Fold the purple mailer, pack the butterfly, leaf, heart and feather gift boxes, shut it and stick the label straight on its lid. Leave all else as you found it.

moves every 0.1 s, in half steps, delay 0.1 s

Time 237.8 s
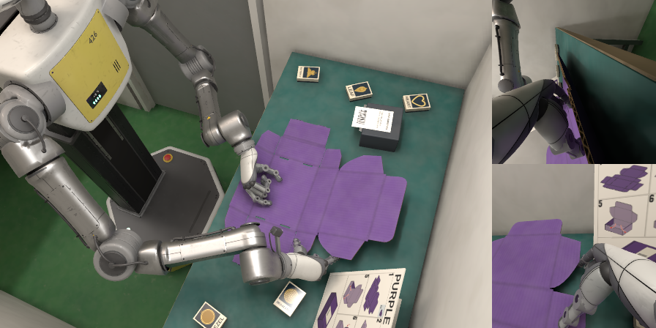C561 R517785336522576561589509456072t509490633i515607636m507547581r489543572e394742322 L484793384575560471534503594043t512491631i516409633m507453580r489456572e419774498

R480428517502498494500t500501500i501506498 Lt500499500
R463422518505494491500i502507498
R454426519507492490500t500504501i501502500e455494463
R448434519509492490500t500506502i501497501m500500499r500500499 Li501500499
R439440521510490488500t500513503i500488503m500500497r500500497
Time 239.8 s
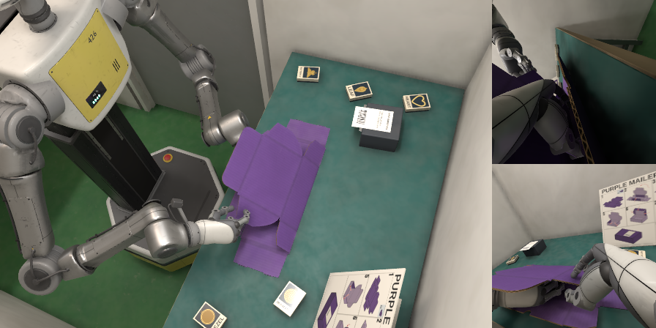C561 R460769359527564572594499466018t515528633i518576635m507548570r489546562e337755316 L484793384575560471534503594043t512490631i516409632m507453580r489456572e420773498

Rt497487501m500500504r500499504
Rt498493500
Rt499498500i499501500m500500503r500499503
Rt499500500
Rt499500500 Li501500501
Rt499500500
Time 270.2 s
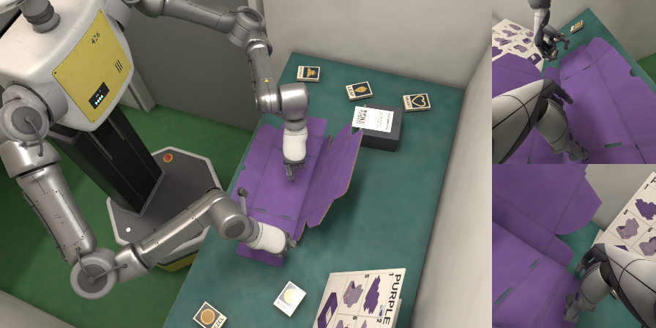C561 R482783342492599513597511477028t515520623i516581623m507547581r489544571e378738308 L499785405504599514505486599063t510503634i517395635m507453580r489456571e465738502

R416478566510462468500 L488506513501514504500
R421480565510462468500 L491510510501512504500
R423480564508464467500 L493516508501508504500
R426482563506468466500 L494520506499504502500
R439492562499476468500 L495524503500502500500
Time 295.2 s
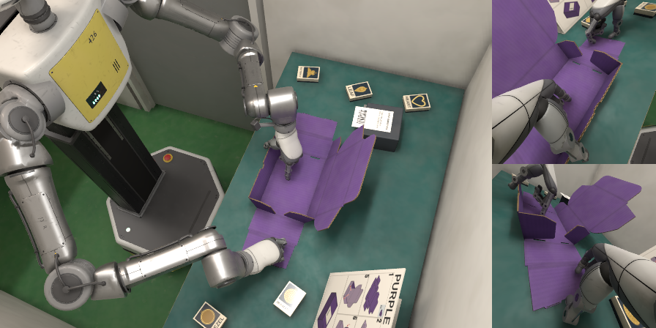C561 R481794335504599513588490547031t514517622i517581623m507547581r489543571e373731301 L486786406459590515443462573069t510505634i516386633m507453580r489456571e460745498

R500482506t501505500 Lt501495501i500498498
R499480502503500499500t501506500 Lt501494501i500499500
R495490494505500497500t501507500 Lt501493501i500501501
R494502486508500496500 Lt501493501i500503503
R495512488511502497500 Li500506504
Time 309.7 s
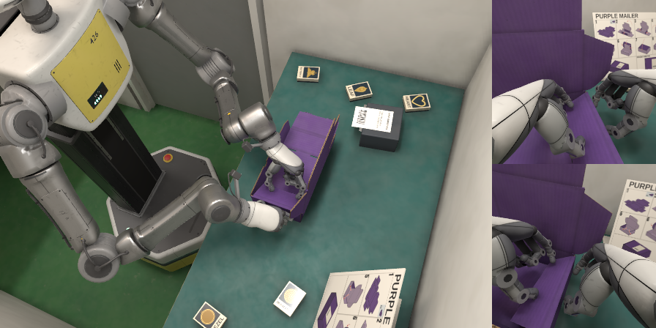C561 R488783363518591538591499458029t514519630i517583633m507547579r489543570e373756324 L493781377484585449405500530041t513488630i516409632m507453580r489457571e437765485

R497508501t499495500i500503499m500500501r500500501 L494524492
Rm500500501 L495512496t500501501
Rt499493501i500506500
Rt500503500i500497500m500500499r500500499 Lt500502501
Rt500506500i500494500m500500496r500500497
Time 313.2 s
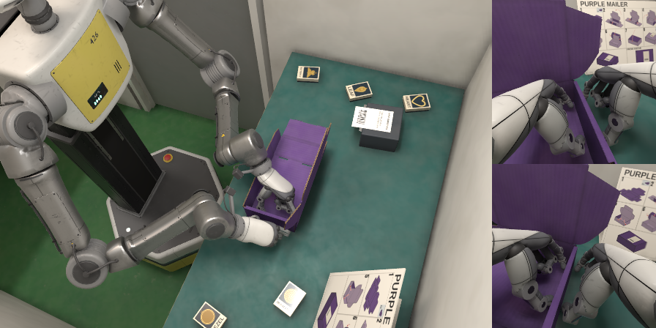C561 R483790354518591538591499459045t512508631i516591632m507547580r489543571e366755320 L486790363484585450405500530039t513487630i516410632m507453580r489457571e442761479

R500420500477500507500 Li500499500
R504416514472500510500
R507434525471500512500 Lt500501500
R511464533476500511500
R511492533481500509500
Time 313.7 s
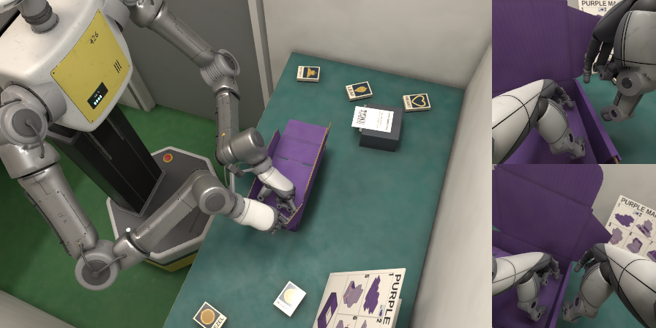C561 R484773356511598518591498459043t512510631i516591632m507547580r489543571e377749317 L486790363484585450405500530042t512489630i516409632m507453580r489457571e442761480

R506510521488500505500
R501516509e507500504 L499498502
R497518501
R498522499
R500524500
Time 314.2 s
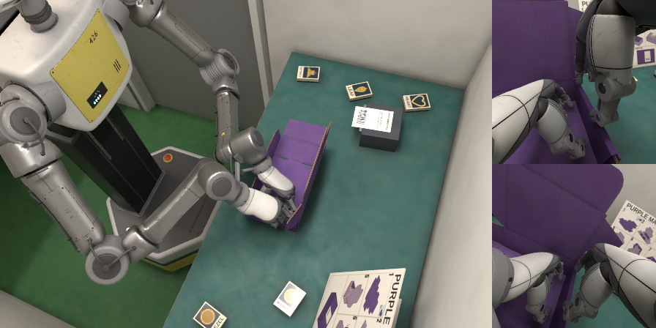C561 R485774359508599512591498459042t512511630i516591632m507547580r489543571e384747320 L486790364484585450405500530042t512489630i516409632m507453580r489457571e442761480

R500522500
hold
hold
hold
hold
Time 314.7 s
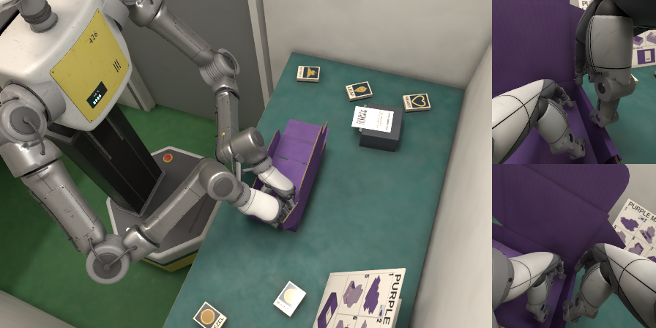C561 R485775359506599512591499459042t512511630i516591632m507547580r489543571e384747320 L486790364484585450405500530042t512489630i516409632m507453580r489457571e442761480

hold
L502500501
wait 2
R496516499499500496500t500499501 L500498506
R489496496504496493500 L505490539509498497500
R480474490511494491500 L512482575519496493500
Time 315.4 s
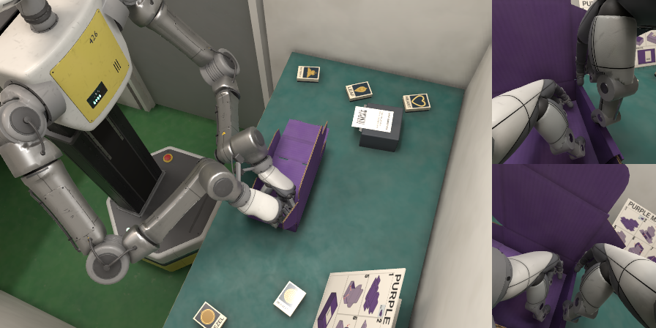C561 R485775359506599513591500459041t513512630i516591632m507547580r489543571e384747320 L487790365484585450405500530042t512489630i516409632m507453580r489457571e442761481

R480464471523494486500t500498501 L516484589524496491500e525484554
R483470455536494484500t500499500 L517492587526496489500e527480546
R487480441545494483500t500500499 L517504572528498490500
R491486436547494483500 L518514556526500491500
R493488435547496483500 L513524533
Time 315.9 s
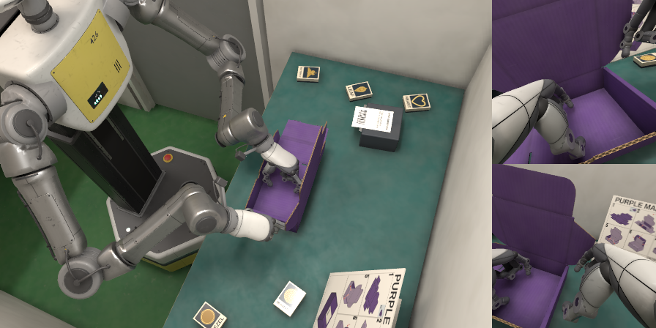C561 R482768349516590541594500465043t512510631i516591632m507547580r489543571e370746311 L492790386493595470404502527042t512489630i516409632m507453580r489457571e447758493

R500488439545496483500 L504528514
R528490456533498487500 L498520506502500501500
R556494476521500492500 L501520504t500501501
R557498514 Lt499503502
R532500546
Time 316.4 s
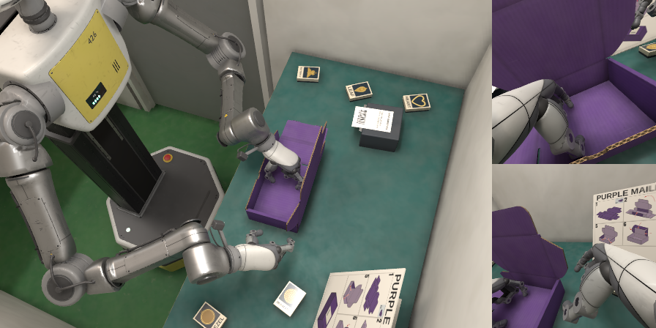C561 R489765339523571567594500467043t512510630i516591632m507547580r489543571e364743307 L493792389493596475404501528041t513488629i516409632m507453580r489457571e448757494

R490500553497500501500
R458498546494500500500 Lt499503501
R452500548490500497500
R462502555488500492500
R481506561486500483500
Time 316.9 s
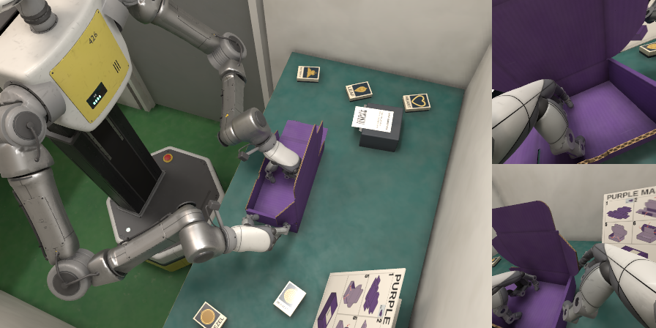C561 R483766351524574563594497467044t512510630i515593632m507547580r489543571e362748311 L493792389493597475404500528041t513488630i516409632m507453580r489457571e448757494

R497510564484500472500i501497500
R514512561481500467500i502496500 Lt499504502
R526512556481500467500
R543512545485500474500i502497500
R553508531491500482500
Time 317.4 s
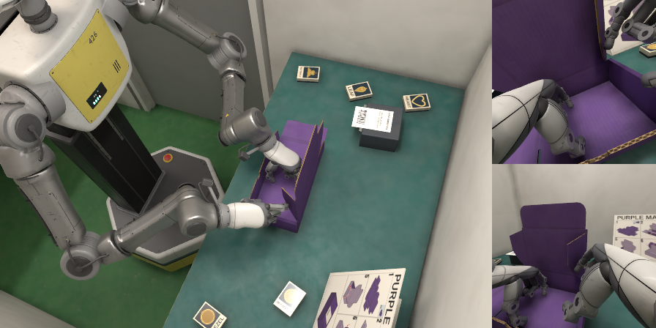C561 R486768365544574551590469468042t512510630i516589631m507547580r489543571e358763327 L493791389493597475404500528041t513488631i516409632m507453580r489457571e448757494

R550504516i501500501 Lt499505501
R539502504499500497500i501501501
R521500498i500502501 Lt499505501
Ri500503500
Lt499505501
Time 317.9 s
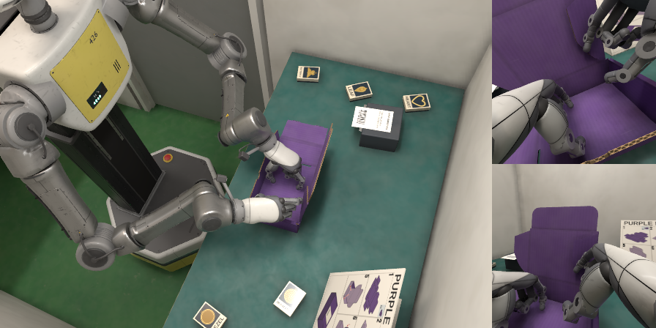C561 R496769367548573548588463469041t512510630i517588632m507547580r489543571e366765334 L493791389493596475404500528041t512488631i516409632m507453580r489457571e448757494

Ri500504500
Ri500504500
Ri499505500 Lt499506501
hold
hold
Ri499504499
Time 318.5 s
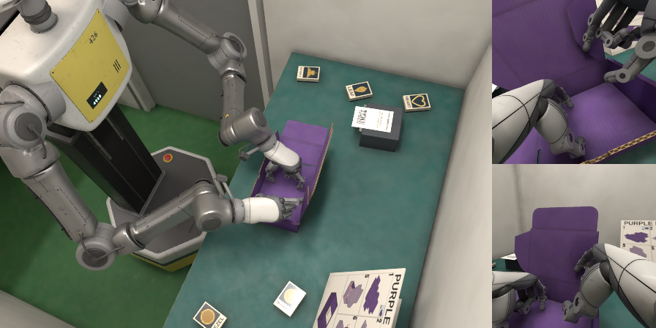C561 R496769367548573548588463469042t512510630i516590632m507547580r489543571e366765334 L493791389493596475404500527042t512489631i516409632m507453580r489457571e448757494

R497500501 Lt499506500
R475500500
R451498497i500503500
R440494492505498510500e457488463 Lt499506501
R437492488512498521500e465472445
R429492492515498526500 Lt499506502
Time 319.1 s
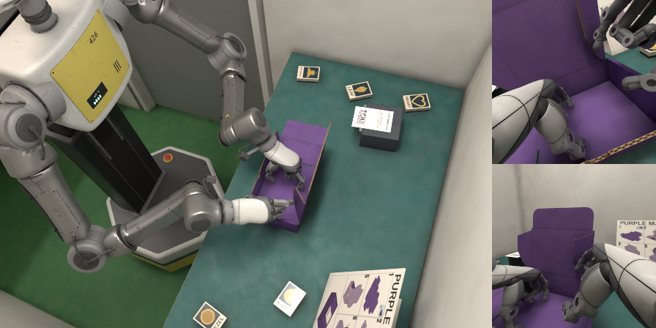C561 R487768366546574549588465469044t512510630i516594631m507547580r489543571e359765331 L493792389493596475404500527042t512489630i516409632m507453580r489457571e448757494

R423492497513498525500i500499500
R447492502508498515500i500497500
hold
hold
R501500503
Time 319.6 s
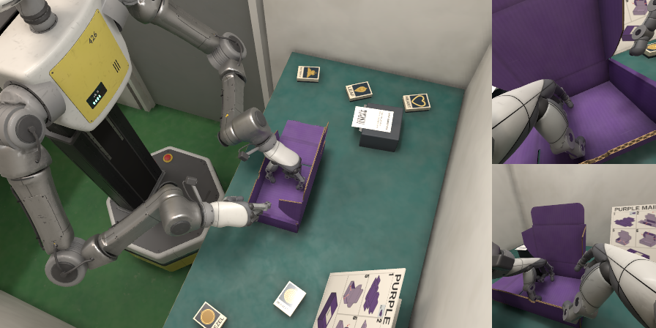C561 R472767365534575556593482467043t512510630i516591632m507547580r489543571e350760322 L493792389493596475404500528042t512489630i516409632m507453580r489457571e448757494

R499500502
hold
R497498501
hold
hold
hold
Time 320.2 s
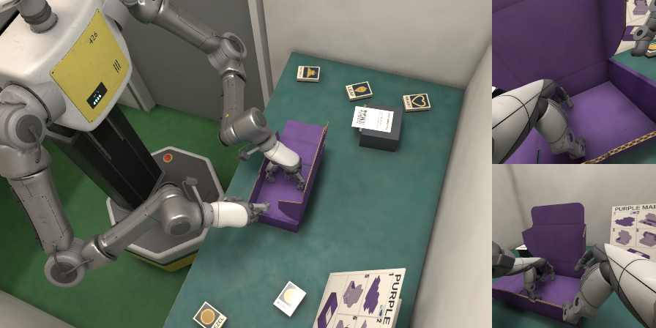C561 R472767365534575557593482467043t512510630i516591632m507547580r489543571e350760322 L493792389493596475404500528042t512489630i516409632m507453580r489457571e448757494

R502492507493502510500 L496488505499498496500
R503486509486504519500 L496454505499496496500e511490499
R505482510483506522500 L499426502t500501500e521480498
R501482509483506522500 L499418504t501496499e526476496
R501482509483506522500 L497416503t501495499
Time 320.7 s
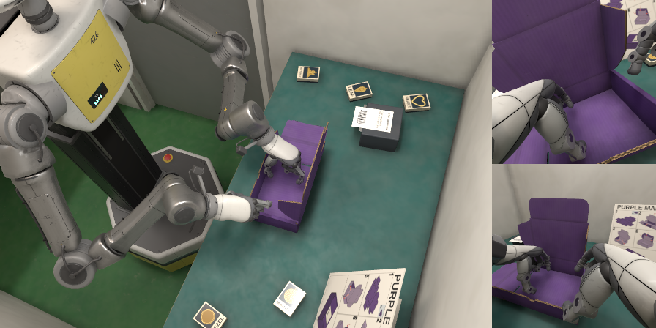C561 R473765366524585547593493465043t512510630i516591632m507547580r489543571e360757320 L493779390495597474403502526046t512493631i516409632m507453580r489457571e452754493

R502484507483506522500 L497424503
R503488505 L499452502
R501494503496500505500
hold
L497498501
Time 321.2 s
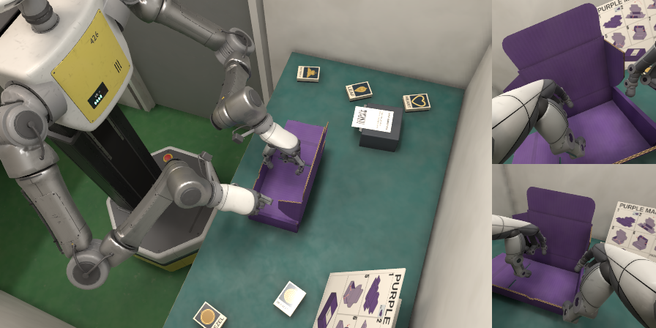C561 R473763367516591539593499463043t512510630i516591632m507547580r489543571e369754319 L493769390495597474403502526042t512489631i516409632m507453580r489457571e455751492

hold
R497500501
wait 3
L497500503
L495500509502504501500
L492502520503512503500e492508512
L485504533506522506500e479518519
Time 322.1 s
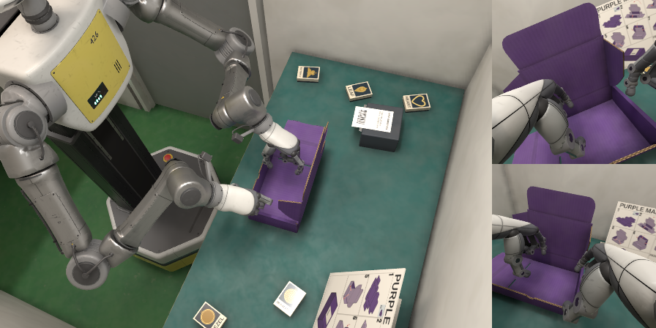C561 R473763367516591539593499463043t512510630i516591632m507547580r489543571e368754319 L493769391494597475404501527042t512489631i516409632m507453580r489457571e455751493

L479508546506530506500e471526526
L478506556507538504500e464528535
L477506568506546502500e456532541
L474502576505550497500e450532545
L474500584502554492500e445532548
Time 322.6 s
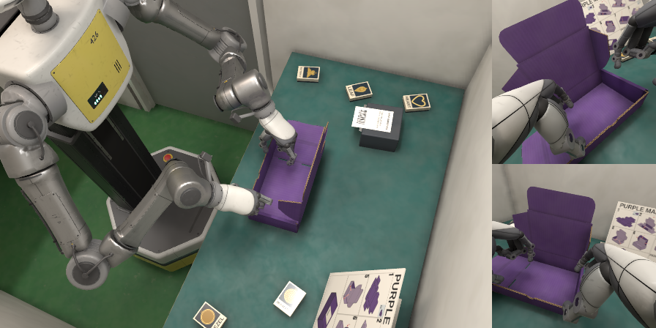C561 R473763367516590539593499463043t512510630i516591632m507547580r489543571e368754319 L487771406484598485419496558042t512489631i516409632m507453580r489457571e443760504

L472498588500554487500e443528549
L474496588497554484500e441524549
L478494583496550480500e444520545
L480492578496544478500e450516541
L481492567498538479500e456512534
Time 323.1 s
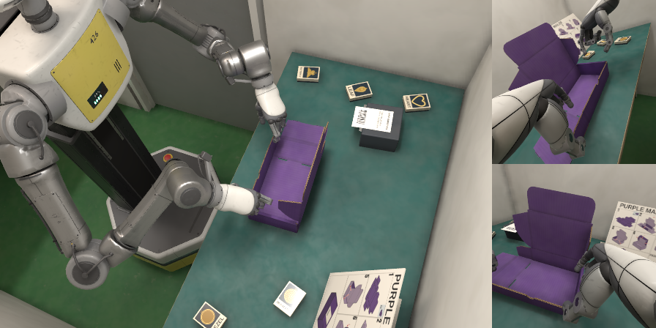C561 R473763367516590539593499463043t512510630i516591632m507547580r489543571e368754319 L481770426491599489452506587042t512489631i516409632m507453580r489457571e430766515

L485492556498530480500e464508527
L489492541498522485500e475504519
L493496523499514491500e486502510
L495498509
hold
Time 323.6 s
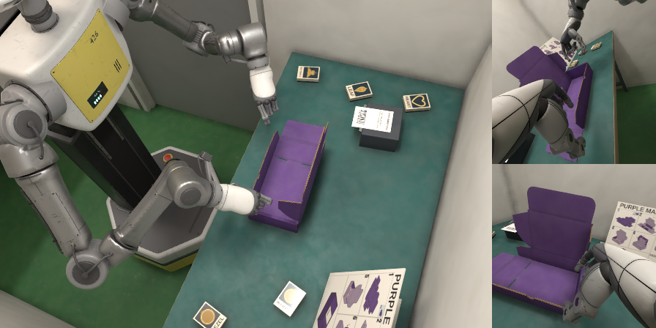C561 R473763367516591539593499463043t512510630i516591632m507547580r489543571e369754319 L479769439505599487476514596042t512489631i516409632m507453580r489457571e420768522

hold
hold
hold
R526512531489500503500 L491532508501500498500
R555530559477500507500 L487564515
R563544568477500507500 L492576512
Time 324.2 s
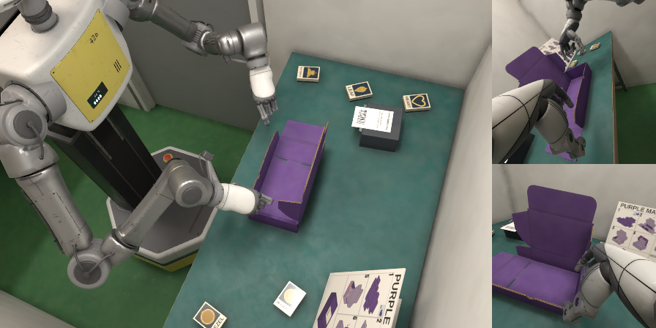C561 R477765370515593535593499463043t512510630i516591632m507547580r489543571e377754324 L477773440505599488477513596042t512489631i516409632m507453580r489457571e415769524

R555556557482500505500 L501570504e466512496
R542572538489500503500 L503560499e476510490
R531584522 L506550495e486508491
R519582512 L510528495e500504492
R512570508 L513508493500500500500e511500491
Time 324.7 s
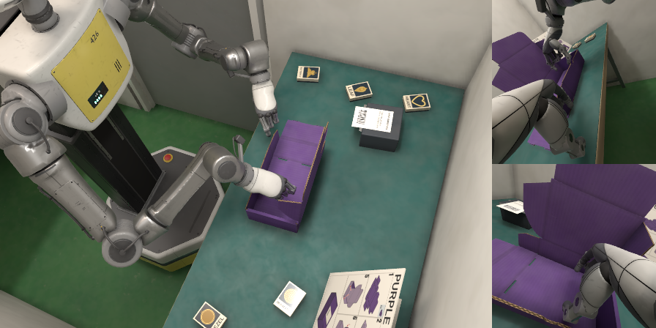C561 R489781381510597523593499463043t512510630i516591632m507547580r489543571e386757334 L478789441505599487477514596042t512489631i516409632m507453580r489457571e409771523

R506554506
R502538501 L507498498
R496520499 L528496490
L553496477
R501520498t500499501 L561496460
